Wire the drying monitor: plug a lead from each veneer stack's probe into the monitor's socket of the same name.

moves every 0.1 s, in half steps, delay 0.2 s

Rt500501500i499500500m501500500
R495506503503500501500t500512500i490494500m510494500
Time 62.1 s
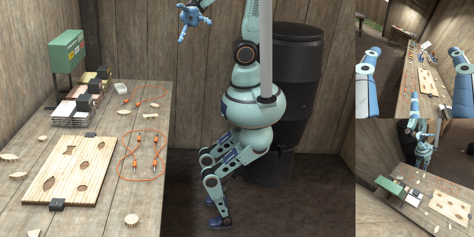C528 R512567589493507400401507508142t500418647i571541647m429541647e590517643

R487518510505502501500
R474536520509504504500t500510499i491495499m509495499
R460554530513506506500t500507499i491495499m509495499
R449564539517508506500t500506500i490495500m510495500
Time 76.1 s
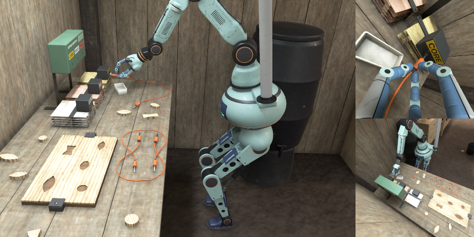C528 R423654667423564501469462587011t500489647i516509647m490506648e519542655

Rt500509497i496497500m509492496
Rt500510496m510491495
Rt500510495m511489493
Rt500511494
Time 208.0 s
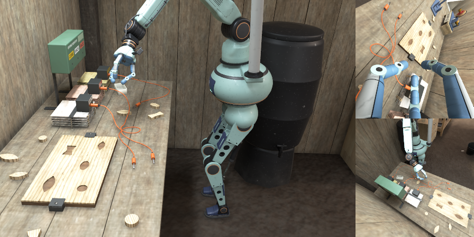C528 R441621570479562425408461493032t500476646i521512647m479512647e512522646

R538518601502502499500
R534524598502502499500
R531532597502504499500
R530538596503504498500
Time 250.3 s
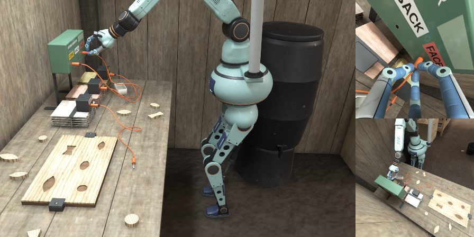C528 R394615641422562508478461590013t500486647i514508647m488507646e508523654

R502500499t500497500m496502500
Rt500502501m501500501
hold
Rt500502501m502499501
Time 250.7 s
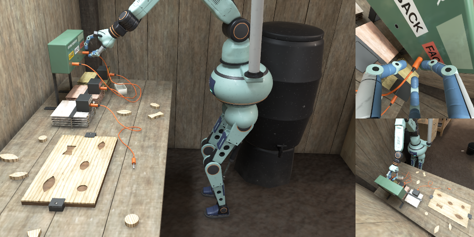C528 R394615641422562508478461590035t500474646i521512647m477513646e508523654

hold
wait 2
R507494500
R516486500
R525472499
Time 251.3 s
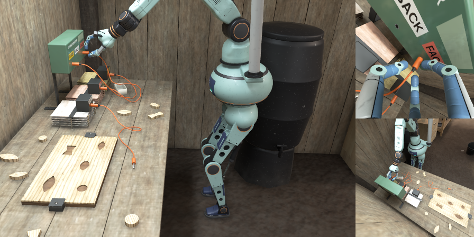C528 R394615641422562508478461590032t500476646i521512647m479512647e508523654

R532462500
R538452501
R539448500
R532458500
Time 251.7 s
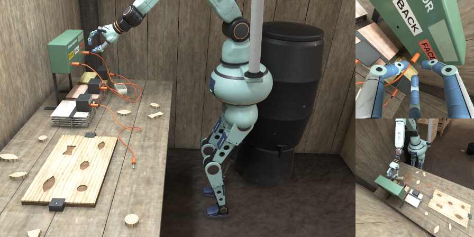C528 R400608641422562508478461590032t500476646i521512647m479512647e513518655

R522474499
R512488500
R503496501
hold
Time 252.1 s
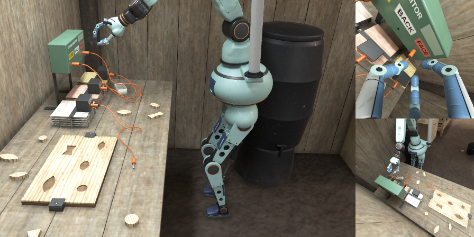C528 R406600640422562508478461590032t500476646i521512647m479512647e522511657

hold
R504502486501496497500
R512502470501490497500
R523504445500480496500
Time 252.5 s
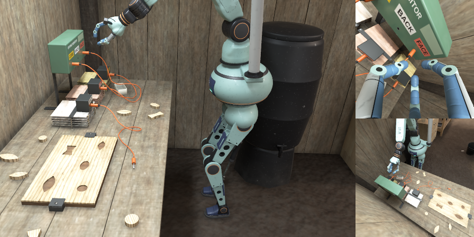C528 R407600640423563507477461589032t500476646i521512647m479512647e522511657

R532506424500472493500
R539510412500466493500
R542514409501464495500
R541516407501464495500
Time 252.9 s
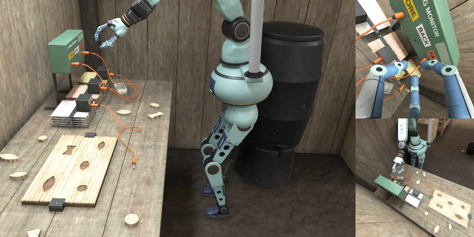C528 R413602624425566493459462583032t500476646i521512647m479512647e525510655

R541520407500462493500
R541522407499462494500
R538524411499464494500
R541528411500462496500
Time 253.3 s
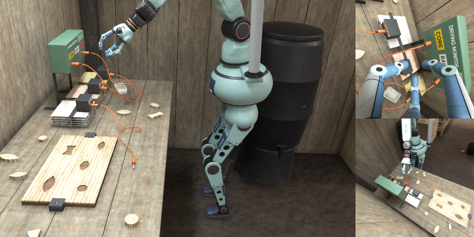C528 R422606603432569474437463568032t500476646i521512647m479512647e526510651

R538530411500462496500
R538532411500462496500
R536534412498464497500
R536534412498464497500
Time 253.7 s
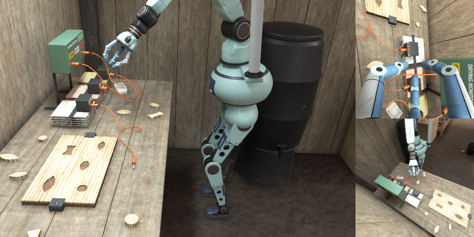C528 R430611585442571459421465550032t500476646i521512647m479512647e524512647

R537536413496462498500
R536540412496462498500
R535542413496464500500
R535544413496464500500
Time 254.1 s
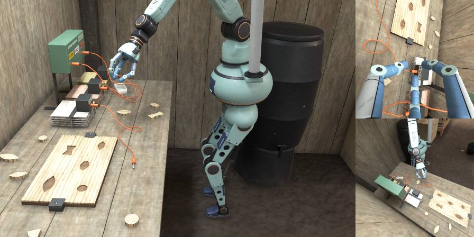C528 R440620563459571443409467524032t500476646i521512647m479512647e519520638

R534546415496464500500
R534550415493464500500
R534554415493462500500
R532556416494464501500
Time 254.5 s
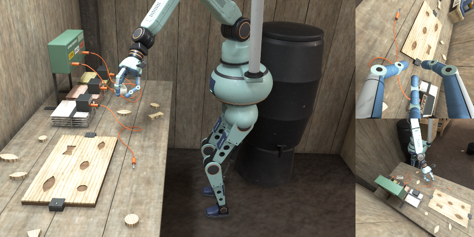C528 R447629546474570433406467503032t500476646i521512647m479512647e515527631

R530558417492464502500
R529564418490464503500
R526566425490468503500
R526568429490468503500
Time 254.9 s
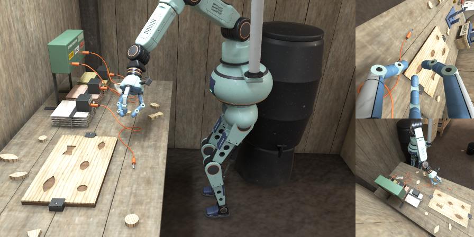C528 R456643526495566425409465476032t500476646i521512647m479512647e508547618

R524564437491472505500
R517550453493480504500
R511532471497488502500
R505514488498494501500
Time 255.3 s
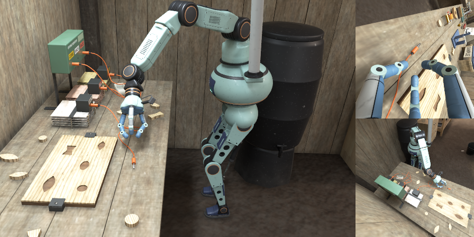C528 R461656513509562422417461460032t500476646i521512647m479512647e505566610

R501504497498498501500
hold
hold
R500502493t500505500i496497500m505497500
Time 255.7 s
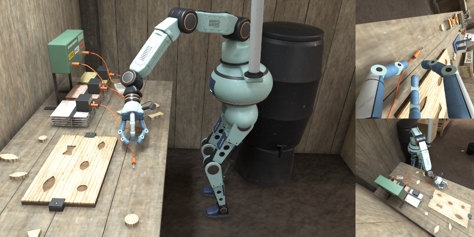C528 R462658511511561421418460458032t500476646i521512647m479512647e505569609

R502504483
R503508470t500505500i496497500
R506514459t500503499i496498498m504497498
R506518455t500510496i487493494m513492493
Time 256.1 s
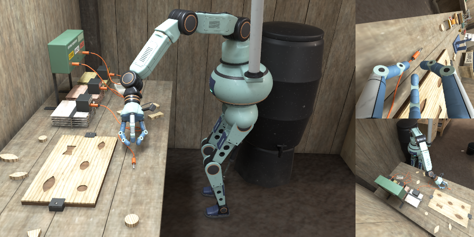C528 R462659507511561421418460458023t500481646i518510647m483510647e505572608

R506518455t500504499i495497498m506497498
R507520461t500508497i490494495m511494495
R505522469t500495503i506504504m493504504
R502520480
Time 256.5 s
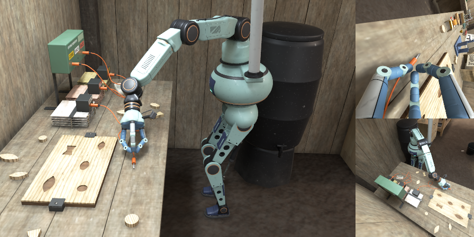C528 R464663499511561422418461458007t500487644i510505643m491505643e507580604

R502516487
R501510495i503502501
R501508497t500499500
hold
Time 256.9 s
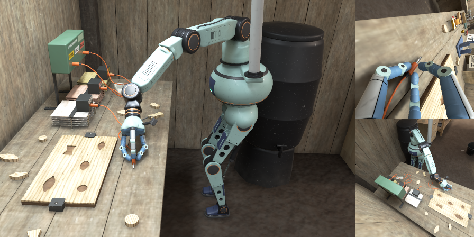C528 R464667495511561422418461458019t500483647i515509647m485508647e509589602

hold
hold
Rt500507500m506497500
Rt500508501
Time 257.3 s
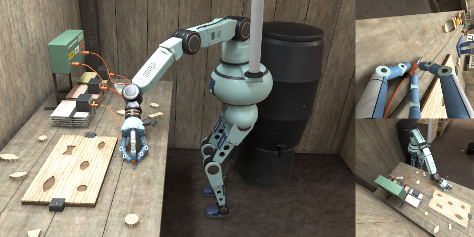C528 R464667495511561421418460458019t500483646i515509647m485509647e509590602

Rm506496500
Rm506495500
Rm506492499
hold
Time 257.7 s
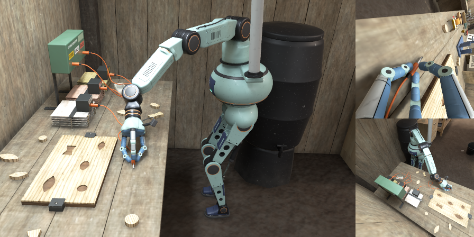C528 R464667495511561421418460458015t500488648i515509647m487510649e509590602

R500502500500498500500t500504499
hold
hold
hold
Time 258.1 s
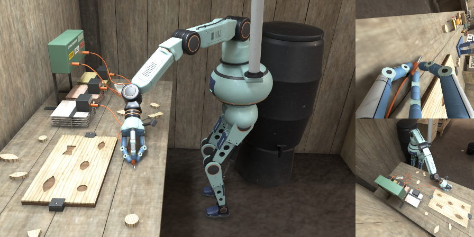C528 R464667495511561422419460457014t500487649i515509647m488509650e509590602

R500488500500504500500
R498468501499508498500
R496440505497514499500
R492420514499520498500
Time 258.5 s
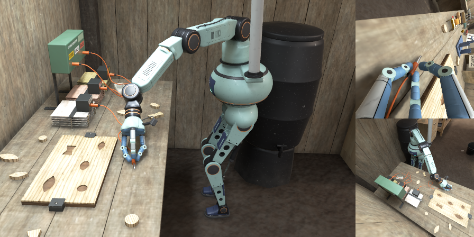C528 R464665495510561421418460459015t500487649i515509647m488509651e509589602

R491408528499526498500
R489406541501528497500
R488410551502528496500
R485412557501530497500
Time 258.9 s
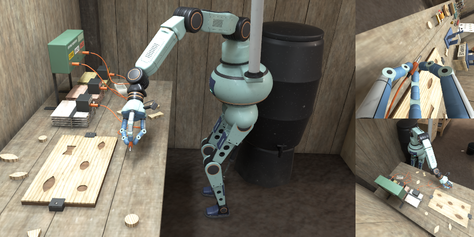C528 R462646500496559420411461476015t500487649i516509647m488509651e511561606

R486414559502532499500
R488416563503532498500
R491418563503530498500
R489420564502530499500
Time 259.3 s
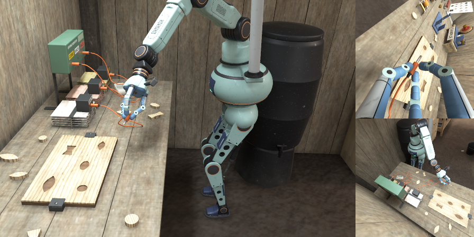C528 R458626513478560423407463497015t500487649i516509647m488509651e517538615

R488420567502530499500
R491422568504530500500
R493422567504528502500
R494422569505528504500
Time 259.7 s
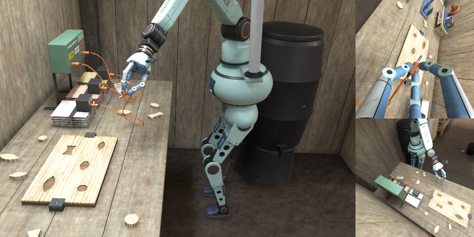C528 R456611526464561429408464515015t500487649i516509647m488509651e523525623

R495424570506528506500
R494424569504528507500
R492424570502530508500
R493424571501530506500
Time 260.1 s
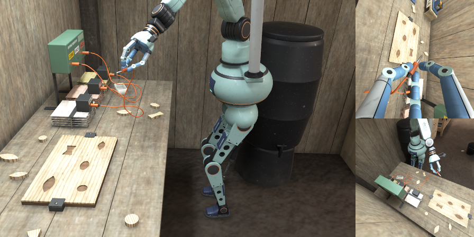C528 R454595542449561440414460532015t500487649i516509647m488509651e533512634

R494424569499530505500
R494426569496532505500
R493426567496532505500
R495436559495528503500
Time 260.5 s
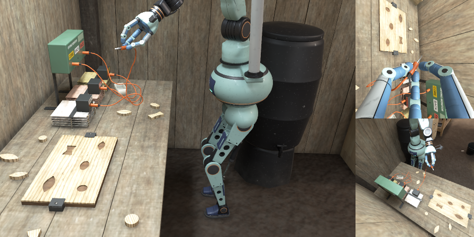C528 R452576560433558454427457553015t500487649i516509647m488509651e545502648

R497452546496522500500
R498470529497516499500
R498484513
R498494501
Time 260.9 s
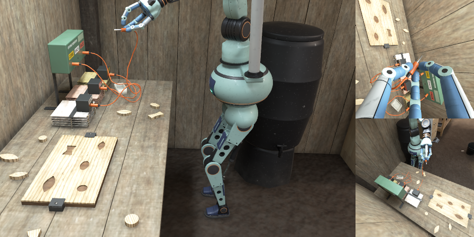C528 R451565571425556464437459566015t500487649i516509647m488509651e551499654

hold
hold
hold
R492508510500504500500
R483516522500506500500
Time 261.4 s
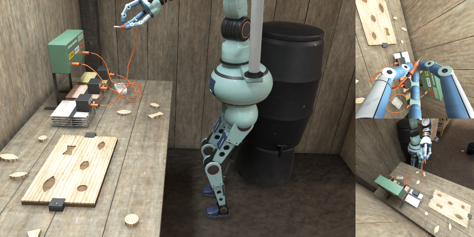C528 R451565571425556465438459567015t500487649i516509647m488509651e551499654

R469530539502510499500
R455540554502514496500
R447548564501518495500
R446550566501520495500
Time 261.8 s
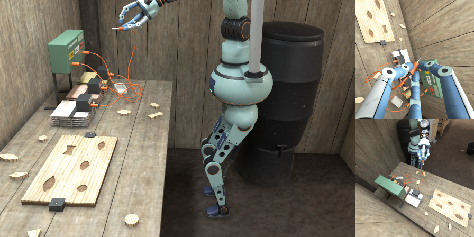C528 R446570577424557470442459570015t500487649i516509647m488509651e548500653

R447552568502520496500
R444552567501520497500
R444556567501520497500
R445554565502520496500
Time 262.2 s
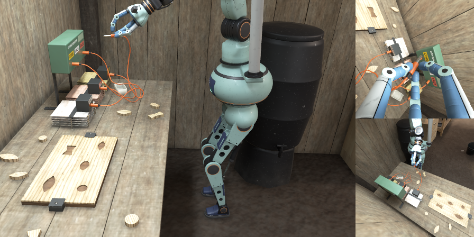C528 R434581592422560481451460577015t500487649i516509647m488509651e541503652

R445556565502520496500
R445558560501520497500
R446564555501520497500
R445566548501518497500
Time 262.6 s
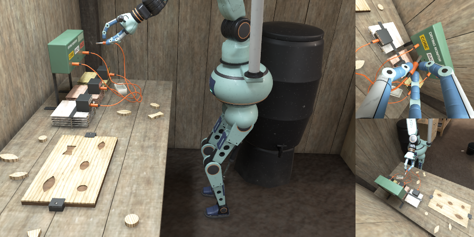C528 R422593606422563493461461584015t500487649i516509647m488509651e530508649

R446568543501518497500
R455564533500514500500
R467550524500510500500
R480532514500506500500
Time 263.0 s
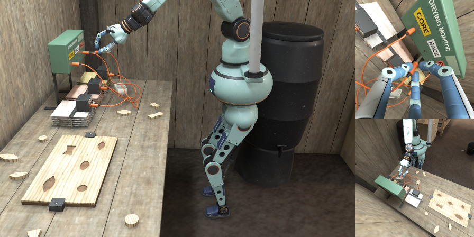C528 R410608617424564504472462588015t500487649i516509647m488509651e518517647

R491516505
hold
R500498500
hold
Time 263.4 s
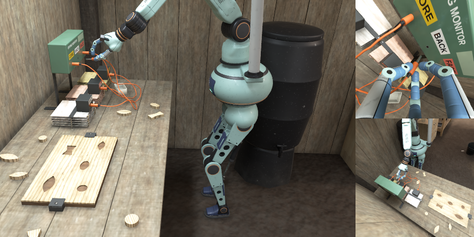C528 R406614619424565507475462589015t500487649i516509647m488509651e514520646

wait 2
R495500499501500502500
R487500498500500504500
R477500497500500504500
R469500499500500507500
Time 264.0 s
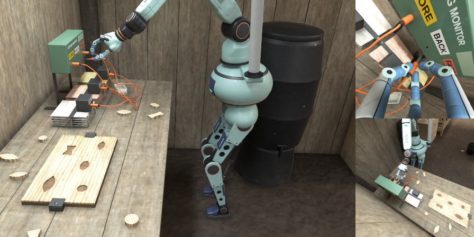C528 R405614619423564507476461589015t500487649i516509647m488509651e514521645

R467500499
R471498498500500504500
R477498500
R481500499
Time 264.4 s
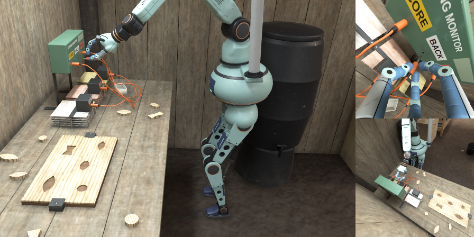C528 R399614619421561507477461589015t500487649i516509647m488509651e510524645

R487500501
R491500501
R496502500
R497506499
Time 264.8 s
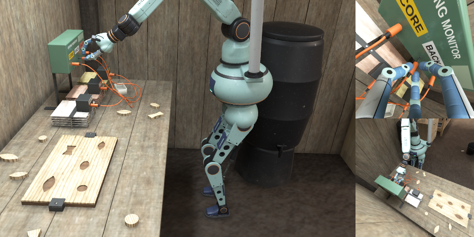C528 R395614619420560507478460589015t500487649i516509647m487508651e509526645

hold
R498502501
hold
hold
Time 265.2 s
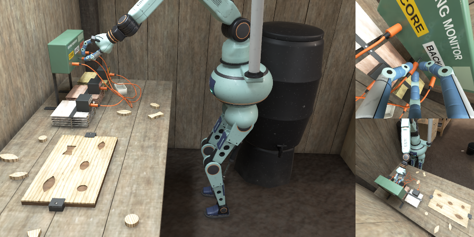C528 R395614619420560507478460589015t500487649i516509647m487508651e508526644

R498504501t500507497i496497500m508494496
R497506502
R497508502i496497500
R497508502i495498500
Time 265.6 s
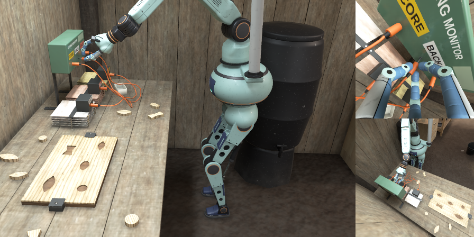C528 R395615619420560507477460589012t500488649i513507647m488509650e508526644

R496508500t500505498i495498500
R496508500i495498500
Ri495497500
Ri495497500
